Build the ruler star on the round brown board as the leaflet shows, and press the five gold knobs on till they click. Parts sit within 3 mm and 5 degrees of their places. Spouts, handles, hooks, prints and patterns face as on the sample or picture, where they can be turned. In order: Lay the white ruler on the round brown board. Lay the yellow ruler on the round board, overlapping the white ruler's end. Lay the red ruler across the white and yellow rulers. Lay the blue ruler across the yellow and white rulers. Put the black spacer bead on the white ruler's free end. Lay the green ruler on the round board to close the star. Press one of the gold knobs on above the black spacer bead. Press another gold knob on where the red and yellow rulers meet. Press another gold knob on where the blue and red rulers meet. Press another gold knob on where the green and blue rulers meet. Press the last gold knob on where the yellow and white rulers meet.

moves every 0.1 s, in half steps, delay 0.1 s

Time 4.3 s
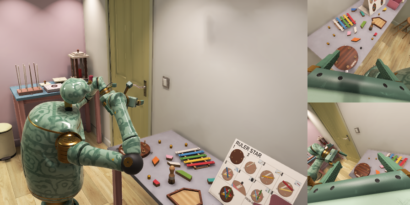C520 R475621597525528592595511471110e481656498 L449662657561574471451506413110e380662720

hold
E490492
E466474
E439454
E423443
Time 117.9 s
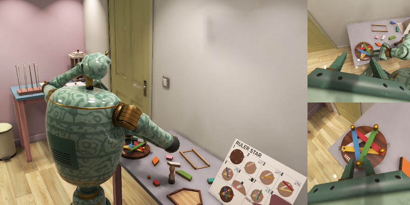C520 R468716653503581559600500495028e528678583 L430641680563576515516506401070e335637686

R594454478 L570562435499516506500
R600464475 L569562434499516506500
R602468476 L567562433499516506500
R603468477 L565562432499516506500
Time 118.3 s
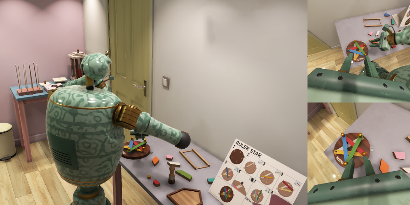C520 R486705649503581559600500495028e541666572 L445654667561579507504505400035e354644691

R603470477 L563560431499516506500
R603470477 L563560428499516506500e594546488
R602470476 L561562427499516506500e591550478
R599470476 L558562428500518507500e586548471
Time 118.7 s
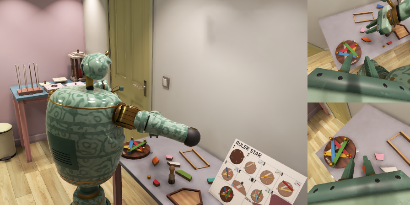C520 R508699644502581559600500495028e549652553 L459667653557582499492504400035e373652691

R591472478 L557562427500516507500
R577476482 L557562427499516506500
R555482487 L555562426499516506500
R535490493 L553562425500516507500
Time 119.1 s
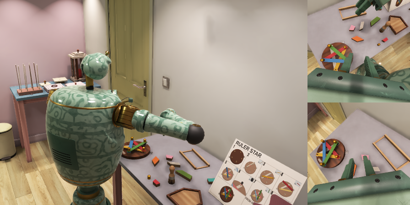C520 R527693639502581559600501495028e549641539 L471681637552585492480503402035e391662684

R517494496 L551562421500516507500e567542445
L551562421501516506500e561542439
L548562422501516506500e555538437
L545562419501516506500
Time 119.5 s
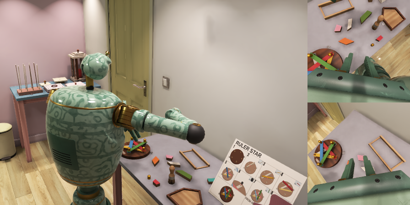C520 R532691638502581559600501495028e549640536 L482694621546588487469502405035e405670672

L543562418499516506500
L542564420499516506500
L538574427501514506500
L530582439502510504500
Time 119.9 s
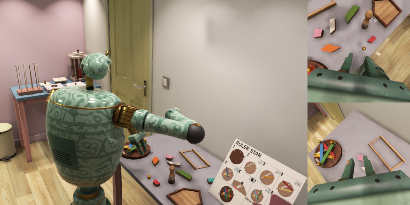C520 R532691638503581559600500495028e549640536 L492708603539590482457500409035e416675658

L520584460501508503500e504534448
L509578482
L501560494
L499538502
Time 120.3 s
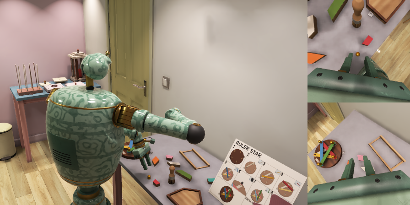C520 R532691638503581559600500495028e549640537 L497724594536591481452500412035e419681647

R500500500 L499518502
hold
hold
hold
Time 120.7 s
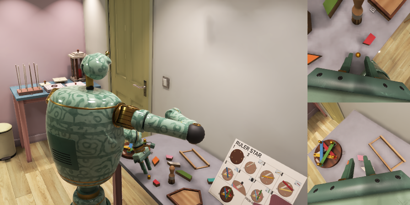C520 R532691638503581559600500495028e549640536 L497730594536591481452500412035e418683646

hold
L506510499500500500494
L512520496
L513530494
L510536495
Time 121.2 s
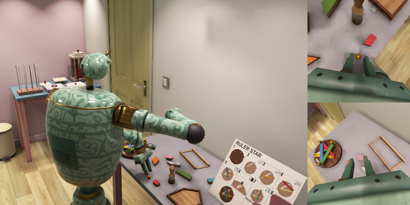C520 R532691638503581559600500495028e549640537 L498732593536591481452500412029e418683645

L505530496
L500520500
L499510502
hold
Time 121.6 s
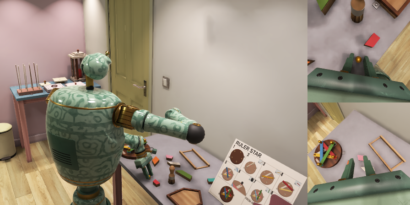C520 R532691638502581559600501495028e549640537 L499738593536591481452500412029e419684642

hold
L500498500498500499470
hold
L498500499500500500500
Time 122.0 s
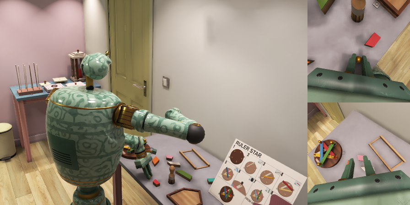C520 R532691638502581559600501495028e549640537 L500738593536591480452500412016e418684642

hold
hold
hold
L500486500
L500468500
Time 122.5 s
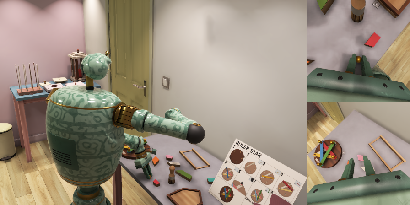C520 R532691638502581559600501495028e549640537 L499738593536591480452500412016e418684642

L499440502
L497420505500498500500
L486410522500490500500e502480532
L472416542500482500500
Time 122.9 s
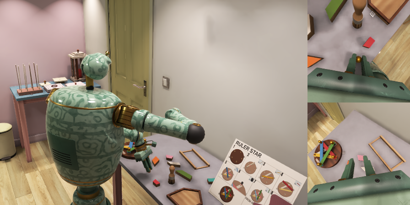C520 R532691638502581559600501495028e549640536 L499725594537591481453500412016e420681646

L456442564500474500500
L445472581501468503500
L439490592501464503500e437508557
L438498593500462500500
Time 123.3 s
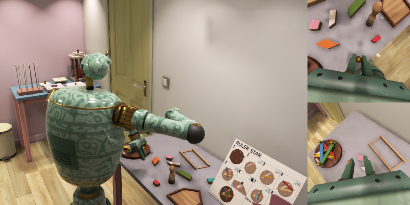C520 R532691638502581559600501495028e549640536 L489714608540591488472500404016e414679657

L436502592500462500500
L435502594502460501500
L435502594501460503500
L435502594501462503500e420498535
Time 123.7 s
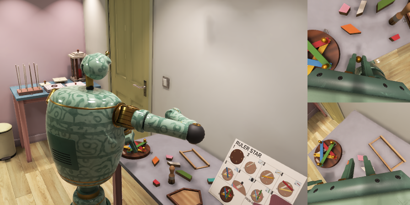C520 R532691638502581559600501495028e549640536 L476714627542591499499500400016e398680668

L435500594502462501500e418498530
L434500593500462500500e418494527
L435502591500462500500
L436502592502462501500
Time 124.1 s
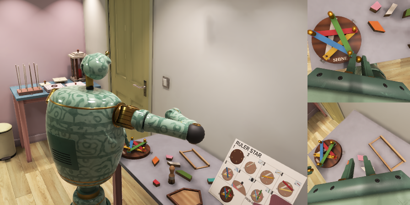C520 R532692638502581559600501495028e549640536 L463714647540591510526499403016e381680675

L437506591502462501500
L440514586499464502500
L450530566499472502500
L467542543502482501500
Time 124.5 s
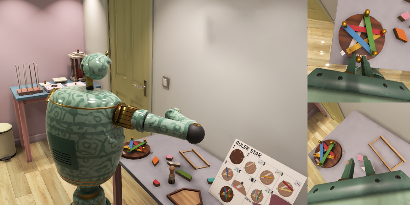C520 R532691638502581559600501495028e549640536 L450716665536591520550499413016e365676678

L483542520
L494532506500496500500
hold
L500504500500500500500
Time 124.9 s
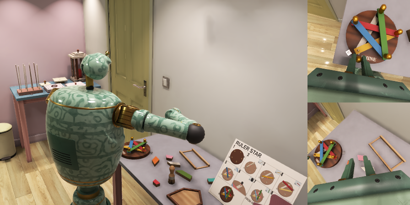C520 R532691638502581559600501495028e549640536 L447724669534591523555500417016e359678677

hold
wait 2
L507500504
L514500511
L520502517
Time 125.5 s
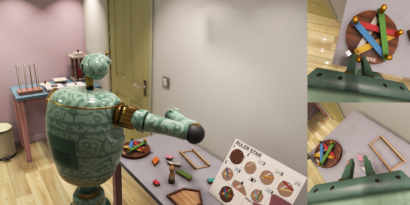C520 R532691638503581559600500495028e549640537 L448724670534591522555500416016e359678676

L520502517
L517508515
L511516509
L505524503
